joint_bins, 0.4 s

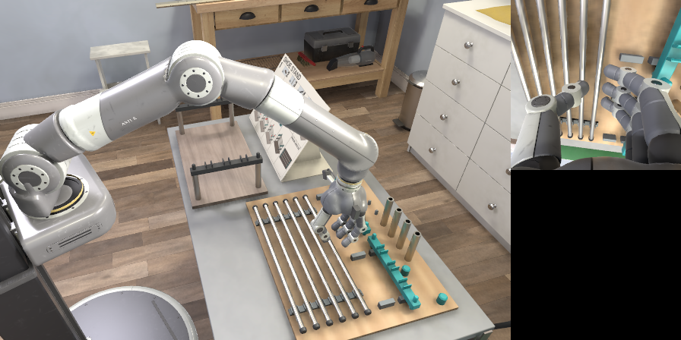R joints 28 58 -6 68 -14 68 -35, 629 -349 78, -7 3 -100, 95 -31 -8, 21, tips 0 -23 176, 30 21 178, 0 21 178, -30 21 178. Torso joints 721. Base. Camera 49 -799 900, 45 62 -64, 81 -59 -1

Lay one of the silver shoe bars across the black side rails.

128 132 127 125 130 127 135 34 128 128 128 128 128 128 128 128 128 128 128 128 128 128 128 128
